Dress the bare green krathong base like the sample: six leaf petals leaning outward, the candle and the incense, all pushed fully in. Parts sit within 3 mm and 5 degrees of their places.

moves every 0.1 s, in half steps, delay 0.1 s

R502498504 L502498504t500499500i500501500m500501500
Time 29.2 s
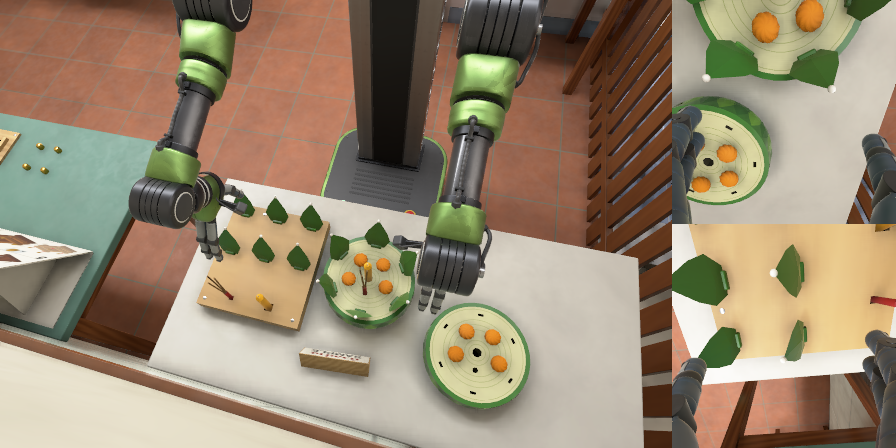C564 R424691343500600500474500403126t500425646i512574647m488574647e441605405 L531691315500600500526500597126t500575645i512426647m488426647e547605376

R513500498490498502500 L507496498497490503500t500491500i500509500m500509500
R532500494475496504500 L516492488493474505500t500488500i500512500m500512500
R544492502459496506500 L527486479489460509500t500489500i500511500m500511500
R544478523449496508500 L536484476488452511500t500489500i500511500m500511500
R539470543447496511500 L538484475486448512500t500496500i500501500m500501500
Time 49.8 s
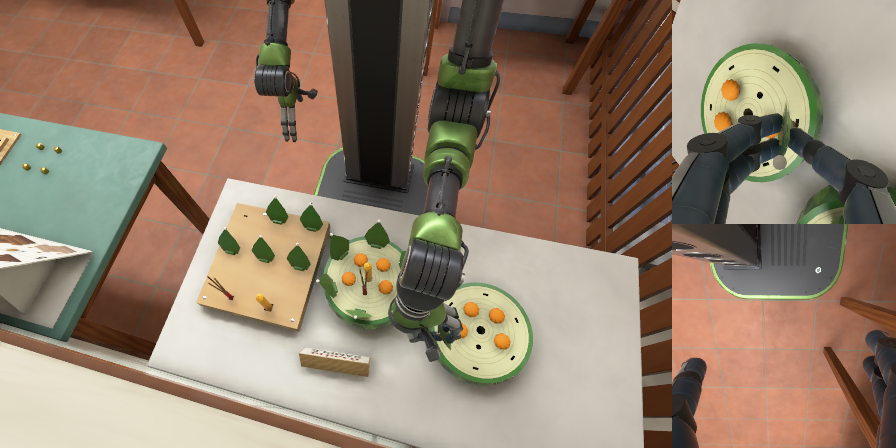C564 R447742455500600501484501401126t500425646i512574647m488574647e454637507 L532698286546587485413542475001t500510645i512492646m488492646e543655381

L501520501
L500516503
L499514501
L500510503
hold
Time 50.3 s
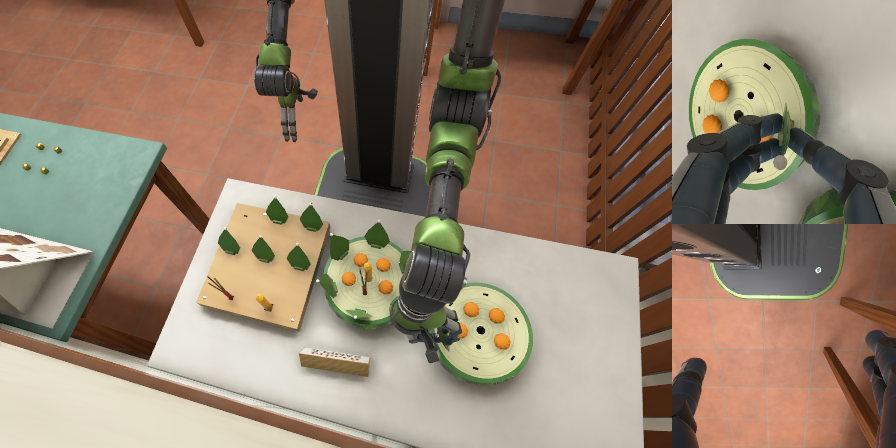C564 R447742455500600501484501401126t500425646i512574647m488574647e454637507 L532703286545588485412541478001t500510645i512492646m488492646e543655381

hold
hold
L499508501499500501500
L499516501
L500524503499502501500
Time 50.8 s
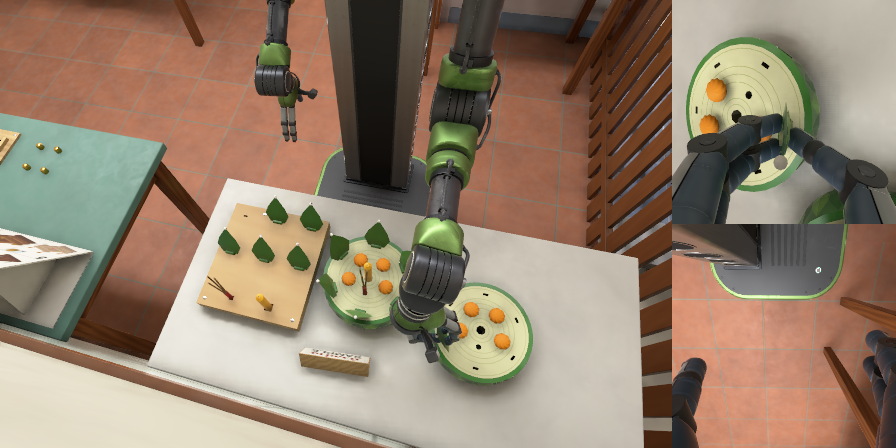C564 R447742455500600501484501401126t500425646i512574647m488574647e454637507 L532704286545588485412541478001t500510645i512492646m488492646e543655381

L500522500
L501518501
L500512500t500482491i500518490m500517491
L499504501t500494497i500506497m500506497
L500502503t500501500i500499500m500499500
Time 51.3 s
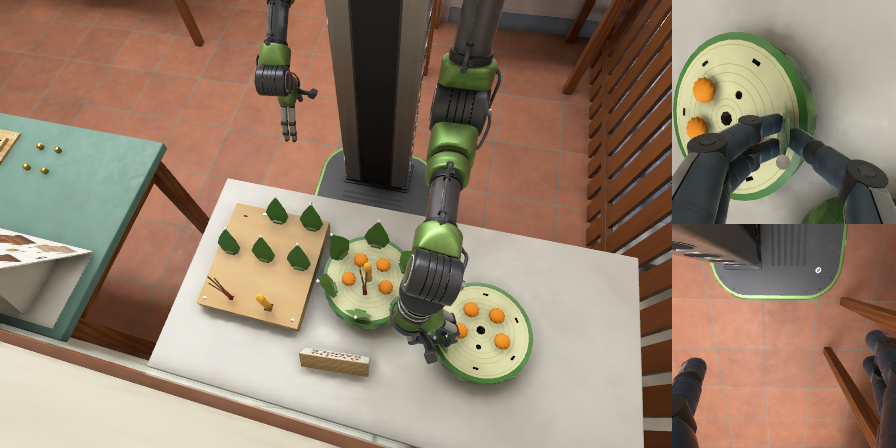C564 R447742455500600501485501401126t500425646i512574647m488574647e454637507 L532708286544588484411540478001t500510645i512492646m488492646e544655382

Lt500502500i500498500m500498500
L501500501t500503500i500497500m500497500
Lt500504500i500497500m500496500
Lt500511500i500489500m500489500
Lt500508500i500491500m500491500
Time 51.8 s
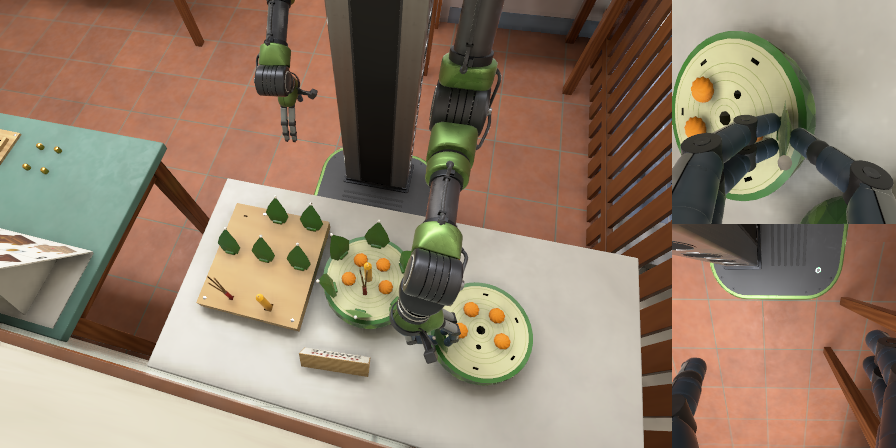C564 R447742455500600501484501401126t500425646i512574647m488574647e454637507 L532708286544588484411540478008t500514645i512488647m488488646e544655382

hold
L499494501
L485468508t500501501
L468436514500502500500
L445404528500508497500
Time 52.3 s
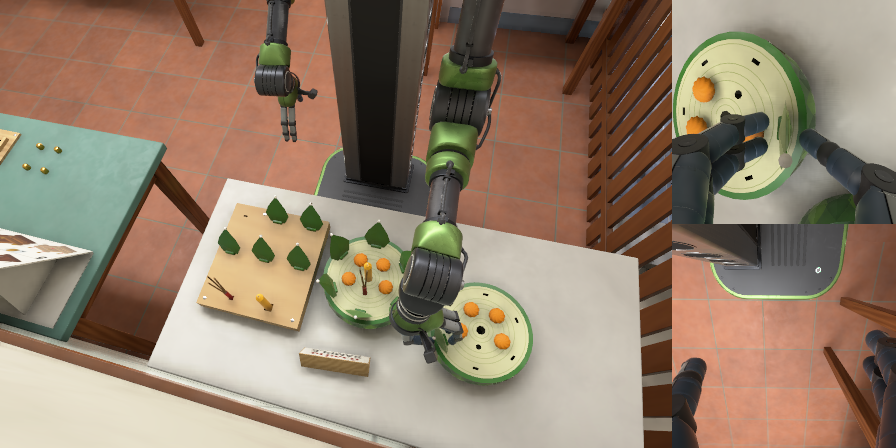C564 R447742455500600501484501401126t500425646i512574647m488574647e454637507 L532708286544588484411540478025t500521645i512479647m488480646e543655382

L430388539501518496500
L406392544501532493500
L386408543504544493500
L368432539505558491500
L356454537507564493500
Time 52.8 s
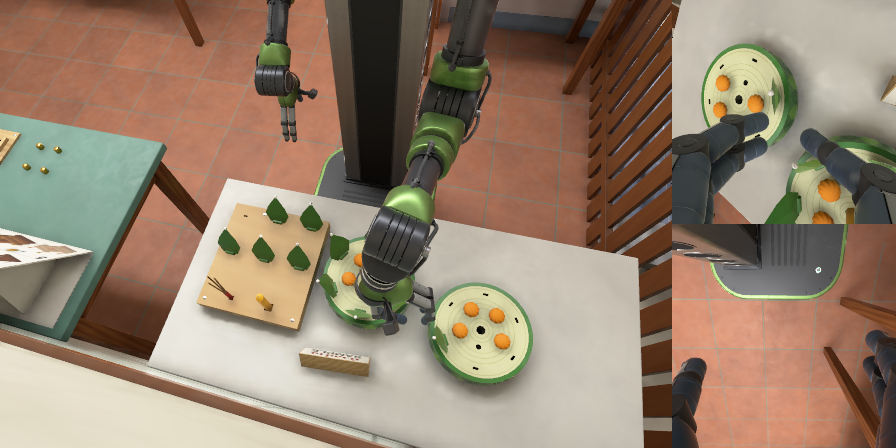C564 R447742455500600501484501401126t500425646i512574647m488574647e454637507 L515686293543587477410543493026t500522646i512479647m488479646e538655383

L354472543507570493500
L354484551508572491500
L359496564510572492500
L365502575508570494500
L371508586507568495500
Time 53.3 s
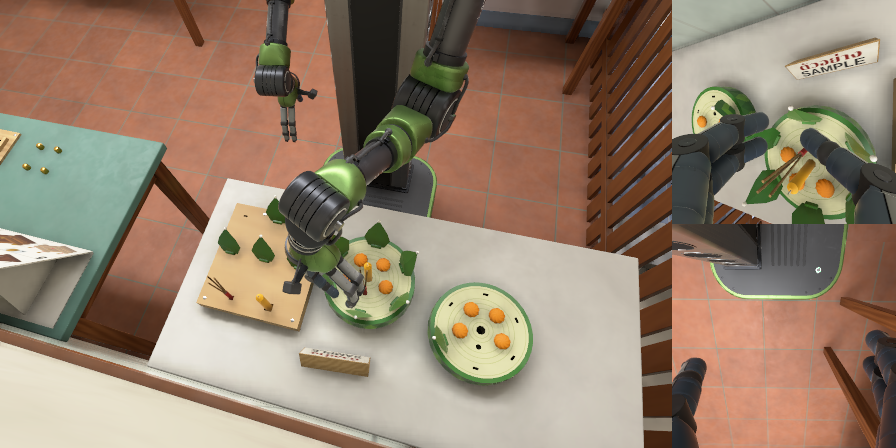C564 R447742455500600501485501401126t500425646i512574647m488574647e454637507 L483679302533586461422548539026t500522646i512479647m488479646e527652382

L376512593507566495500
L381516600508566497500
L383516602508566497500
L385518604508566497500
L386520605508566497500
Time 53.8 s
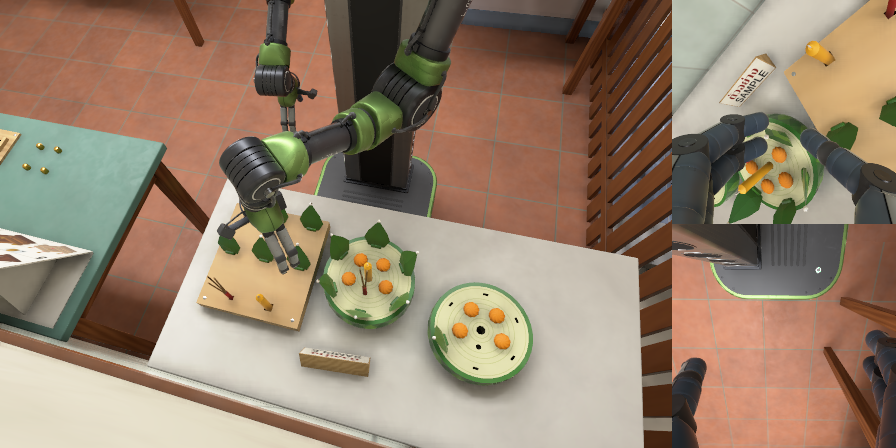C564 R447742455500600501485501401126t500425646i512574647m488574647e454637507 L458682319517587454449548571026t500522646i512479647m488479646e518651387

L388524603510568498500
L389528599510570498500
L397536585512570492500
L407544564511568488500
L434554532511552488500
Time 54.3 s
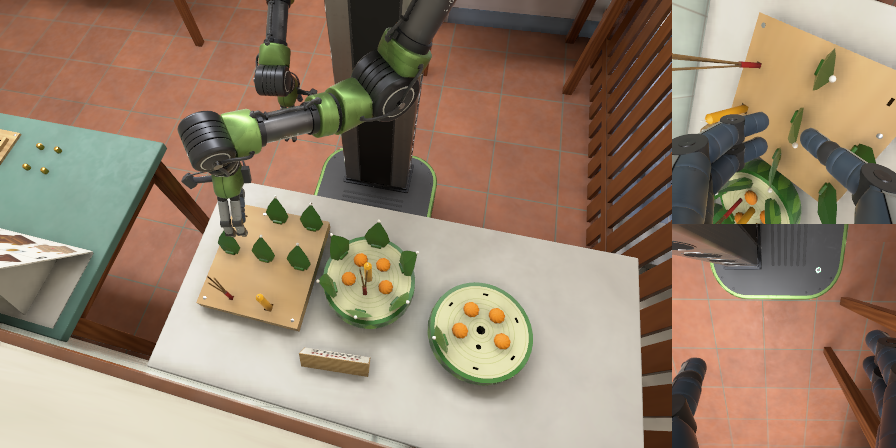C564 R447742455500600501485501401126t500425646i512574647m488574647e454637507 L430688343494590457497543590026t500522646i512479647m488479646e508647391

L459556506508534491500
L484540494505516494500
L497520494
L503504497500502500500
hold
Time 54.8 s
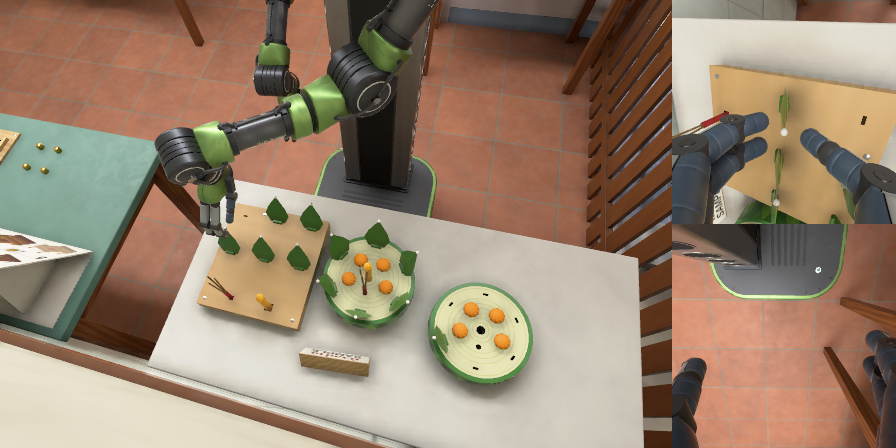C564 R446742455500600501485501401126t500425646i512574647m488574647e454637507 L421698346491593464524537590026t500522646i512479647m488479646e499641389

hold
hold
hold
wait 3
L503516497499502501500
L501534490496502502500t500495500i500504500m500504500
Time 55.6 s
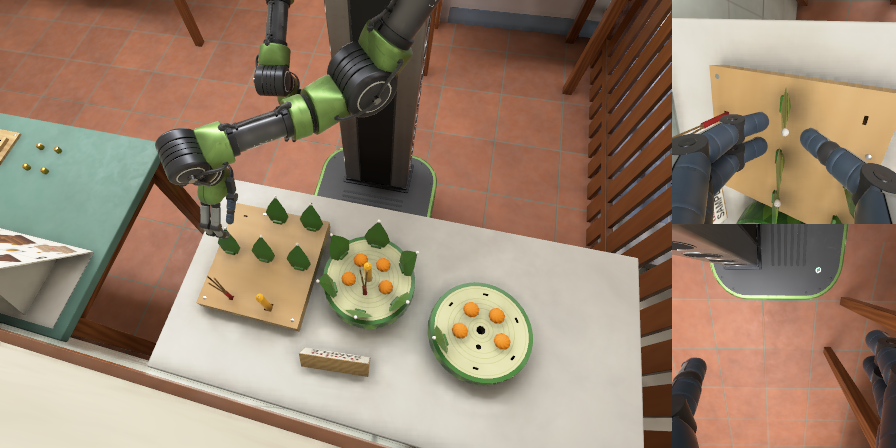C564 R447742455500600501484501401126t500425646i512574647m488574647e454637507 L421698346491593464524538590026t500522646i512479647m488479646e499641389

L499552483496502502500t500494500i500505500m500505500
L496556480497502503500t500494500i500505500
L496550480t500494500i500505500m500505500
L498538485t500494500i500505500m500505500
L498522490t500494500i500505500m500505500
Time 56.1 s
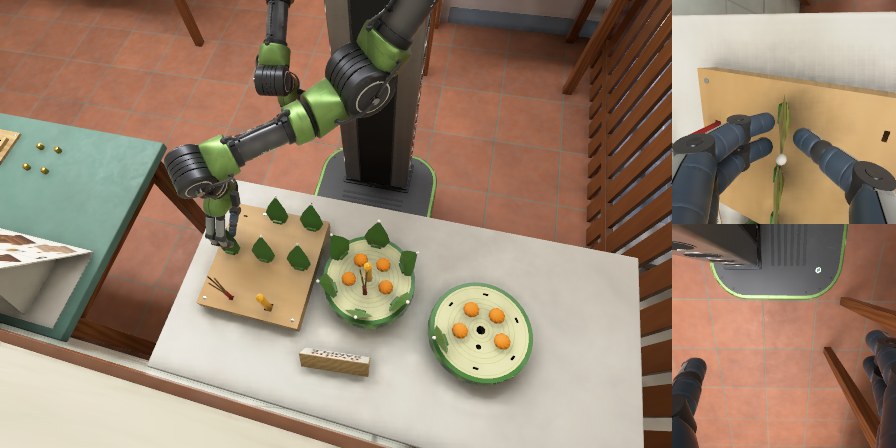C564 R447742455500600501485501401126t500425646i512574647m488574647e454637507 L420708342489592462524539589014t500516646i512484647m488484646e498640388

Lt500494500i500505500m500505500
Lt500494500i500505500m500505500
Lt500499500i500501500m500505500
Lt500489495i500508497m500507497
Lt500479488i500516492m500515492
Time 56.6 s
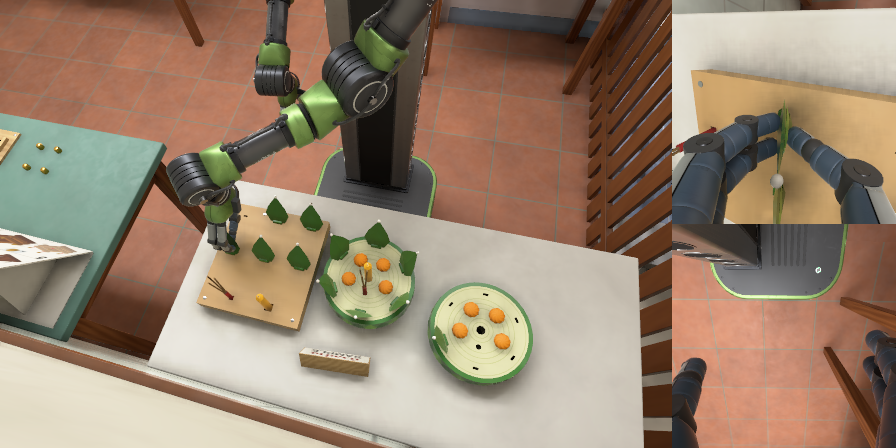C564 R447742455500600501485501401126t500425646i512574647m488574647e454637507 L420710341489592462524540589004t500510647i512489647m488489647e497638387

L503492500t500472482i500522488m500521489
L501482501m500520489
L503470503t500474484i500523489m500521490
L501462501
L501452501
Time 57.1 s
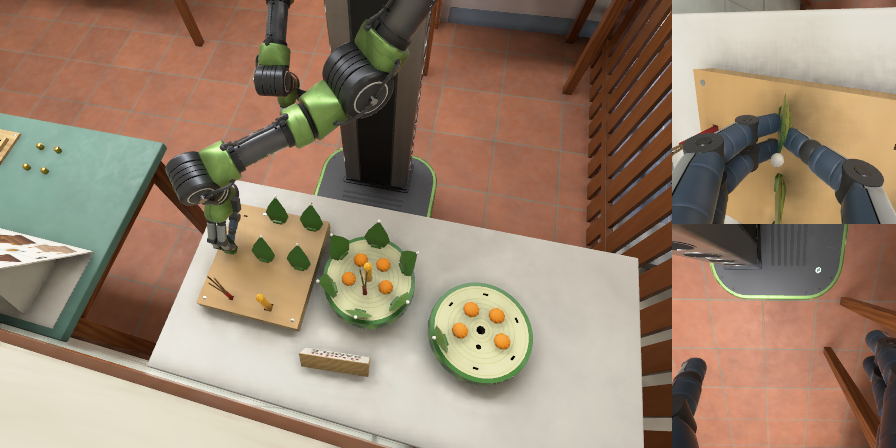C564 R447742455500600501485501401126t500425646i512574647m488574647e454637507 L420709341489592462524539589000t500507644i512490646m488491646e497639387

L503456503
L503470503
hold
hold
hold
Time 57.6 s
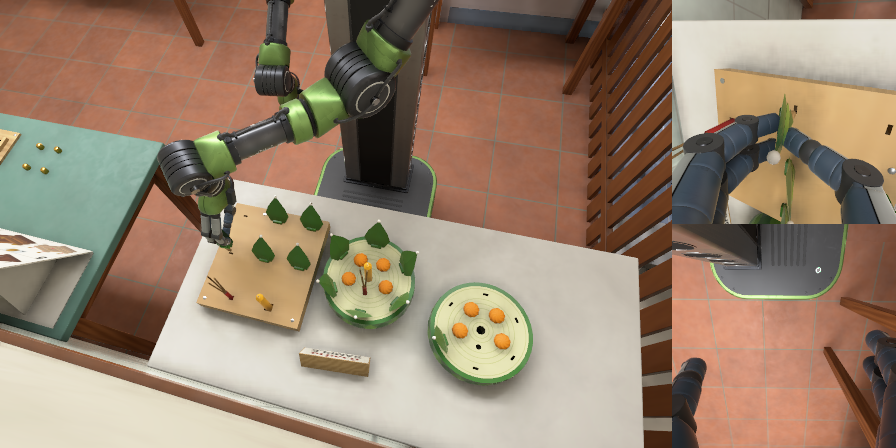C564 R447742455500600501484501401126t500425646i512574647m488574647e454637507 L420701341489592462524540589000t500506644i512489647m488491646e498639387

L495468488497506503500
L487438472496516504500t500476486i500524488m500520489
L474408445493532510500
L468400422491548513500
L471398401488560516500
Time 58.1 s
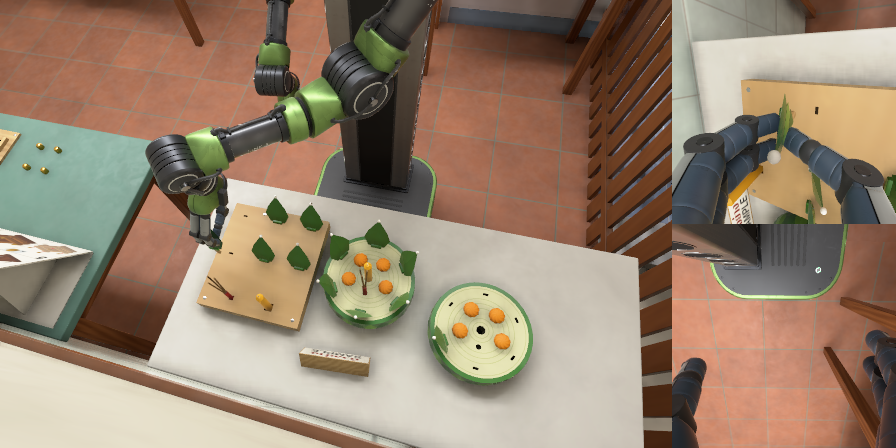C564 R447742455500600501484501401126t500425646i512574647m488574647e454637507 L417691335481590461533543584000t500507644i512490647m488491646e497638385

L482404389485566516500
L511418380484570515500
L540434378484570512500
L575456381485568508500
L601476391486566506500
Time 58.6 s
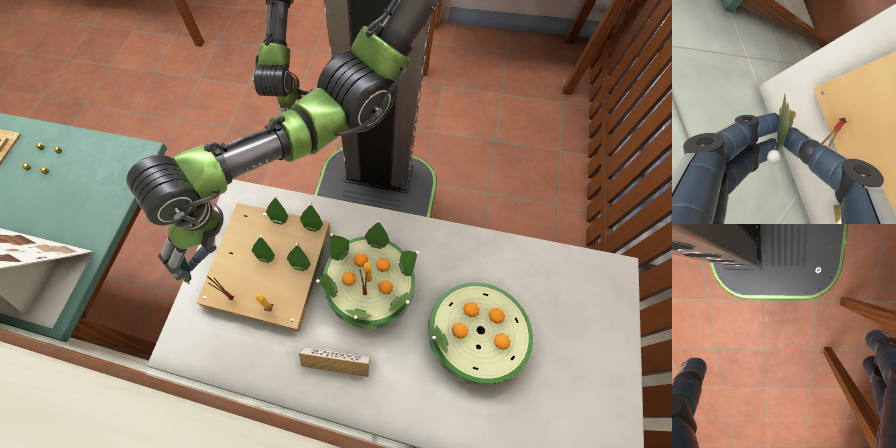C564 R446742455500600501485501401126t500425646i512574647m488574647e454637507 L416673311453583469563556555000t500507644i512490647m488491646e497631373

L623492406489560503500
L633500418492556500500
L639504429493550496500
L643508437494546495500
L646510446497544494500
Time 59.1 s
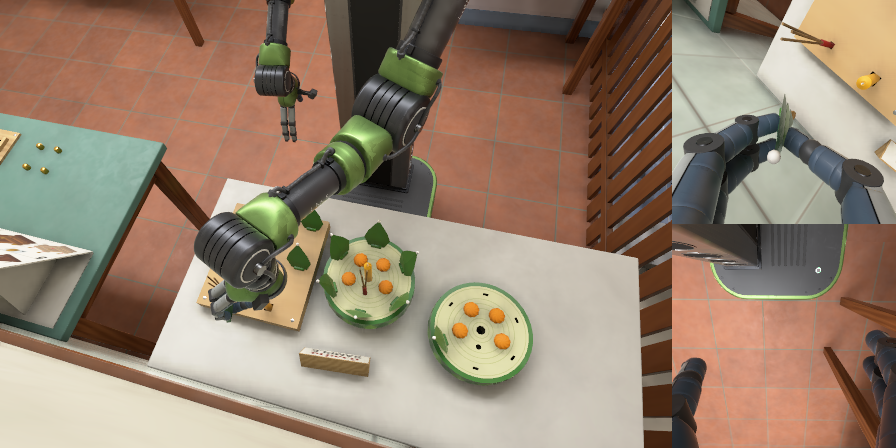C564 R447742455500600501484501401126t500425646i512574647m488574647e454637507 L442672292442581487578559520000t500507644i512490647m488491646e510634363

L648510450497542494500
L648510456498540493500
L649512457498538493500
L648510461500538492500t500477487i500524487
L651512464500538492500
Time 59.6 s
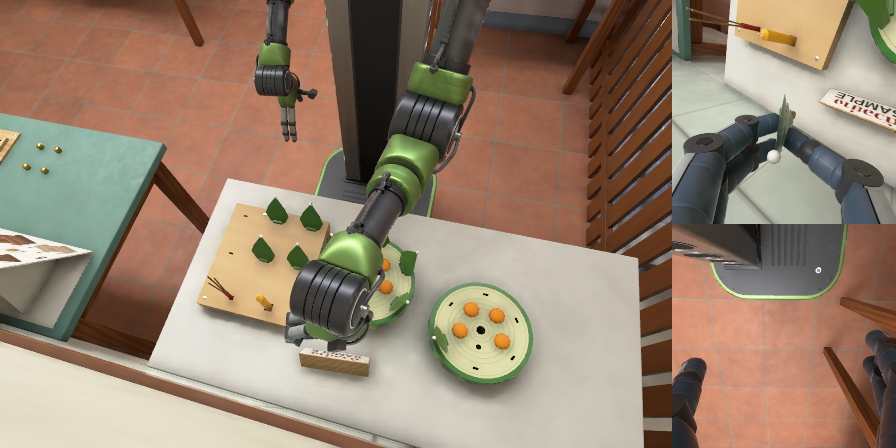C564 R447742455500600501484501401126t500425646i512574647m488574647e454637507 L474674281444583503583556494000t500507644i512490647m488491646e524637358

L650512468500536492500
L651514470500536492500
L650514474501536490500
L650514477501536490500
L650516479501534490500
